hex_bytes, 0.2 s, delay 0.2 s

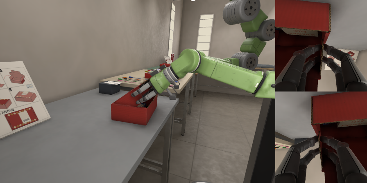R 67 185 817, -75 62 24, -34 -5 -94, 0, tips 19 -11 146, 18 3 145, -18 7 146, -18 -7 145. L 2 184 610, -75 61 23, -26 4 -96, 0, tips 19 9 147, 18 -5 145, -18 -7 147, -18 7 146. Base. Camera 300, 1 25 97, 100 -2 0

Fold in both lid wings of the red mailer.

805805804800800800F9B8017F38038008218038008208048007EB7FF800800800800800800FA18018198038007E98028007EF80180080D802800800800
